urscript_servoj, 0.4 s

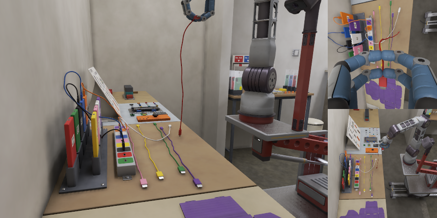R joints -31 -6 96 -17 77 -145, 710 163 446, 34 -12 -93, -94 1 -34, 0, tips 19 -6 132, 18 5 133, -18 8 131, -18 -7 131. Torso joints 336. Base. Camera 1008 976 310, -23 -95 -21, -97 23 0
servoj([-0.5451, -0.1006, 1.6751, -0.2920, 1.3411, -2.5280])
rq_move(255)
set_thumb([0.019, -0.006, 0.132])
set_index([0.018, 0.005, 0.133])
set_middle([-0.018, 0.008, 0.131])
set_ring([-0.018, -0.007, 0.131])
set_torso([0.336])
set_base([0.000, 0.000, 0.0000])

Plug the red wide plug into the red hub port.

servoj([-0.7399, 0.0410, 1.7521, -0.3476, 1.1910, -2.2726])
rq_move(254)
set_thumb([0.019, -0.001, 0.129])
set_index([0.018, -0.004, 0.127])
set_middle([-0.018, 0.002, 0.128])
set_ring([-0.018, -0.001, 0.128])
